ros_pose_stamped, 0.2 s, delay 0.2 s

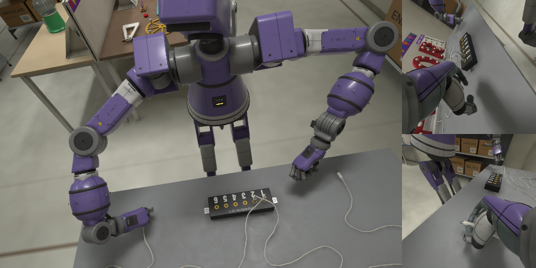R 329 -367 26, -45 -7 -89, -15 99 -1, 2, tips 18 34 106, 19 56 108, 7 45 64, -10 42 57. L 307 267 72, 33 13 -93, -29 96 3, 16, tips 17 -25 107, 17 -69 108, 6 -43 74, -10 -40 66. Base. Camera 736 -30 941, -64 -6 -77, 9 98 -15
right_pose: {position: {x: 0.3294, y: -0.3672, z: 0.0261}, orientation: {x: 0.071, y: -0.970, z: 0.020, w: 0.233}}
right_gripper: {position: 0.0016}
right_thumb: {thumb_x: 0.0181, thumb_y: 0.0340, thumb_z: 0.1063}
right_index: {index_x: 0.0188, index_y: 0.0563, index_z: 0.1079}
right_middle: {middle_x: 0.0066, middle_y: 0.0449, middle_z: 0.0638}
right_ring: {ring_x: -0.0102, ring_y: 0.0423, ring_z: 0.0566}
left_pose: {position: {x: 0.3073, y: 0.2668, z: 0.0722}, orientation: {x: -0.142, y: 0.973, z: 0.042, w: 0.178}}
left_gripper: {position: 0.0161}
left_thumb: {thumb_x: 0.0171, thumb_y: -0.0251, thumb_z: 0.1066}
left_index: {index_x: 0.0169, index_y: -0.0690, index_z: 0.1079}
left_middle: {middle_x: 0.0064, middle_y: -0.0433, middle_z: 0.0740}
left_ring: {ring_x: -0.0099, ring_y: -0.0400, ring_z: 0.0659}
base: {forward: 0.0000, left: 0.0000, turn_left: 0.000}

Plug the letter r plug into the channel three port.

right_pose: {position: {x: 0.3292, y: -0.3671, z: 0.0258}, orientation: {x: 0.071, y: -0.969, z: 0.019, w: 0.234}}
right_gripper: {position: 0.0006}
right_thumb: {thumb_x: 0.0183, thumb_y: 0.0374, thumb_z: 0.1049}
right_index: {index_x: 0.0196, index_y: 0.0520, index_z: 0.1055}
right_middle: {middle_x: 0.0066, middle_y: 0.0450, middle_z: 0.0638}
right_ring: {ring_x: -0.0102, ring_y: 0.0415, ring_z: 0.0572}
left_pose: {position: {x: 0.3090, y: 0.3008, z: 0.0699}, orientation: {x: -0.128, y: 0.986, z: 0.032, w: 0.098}}
left_gripper: {position: 0.0163}
left_thumb: {thumb_x: 0.0170, thumb_y: -0.0248, thumb_z: 0.1063}
left_index: {index_x: 0.0169, index_y: -0.0691, index_z: 0.1079}
left_middle: {middle_x: 0.0064, middle_y: -0.0433, middle_z: 0.0741}
left_ring: {ring_x: -0.0099, ring_y: -0.0399, ring_z: 0.0654}
